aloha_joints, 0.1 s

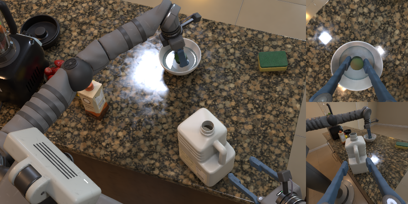R joints 95 111 -91 125 -51 67 -85, 365 -341 1124, 39 82 -42, 90 -43 0, 60. L joints 87 -1 -78 30 -130 100 135, 737 28 966, 12 -12 -98, -71 -71 0, 40. Camera -148 -430 2355, 42 29 -86, 46 -89 -7
[1.512, -0.019, -1.369, 0.532, -2.273, 1.749, 2.354, 0.32, 1.657, 1.940, -1.588, 2.182, -0.893, 1.166, -1.486, 0.49]

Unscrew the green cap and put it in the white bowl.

[1.500, -0.032, -1.368, 0.506, -2.272, 1.731, 2.349, 0.45, 1.657, 1.940, -1.588, 2.182, -0.893, 1.166, -1.487, 0.49]
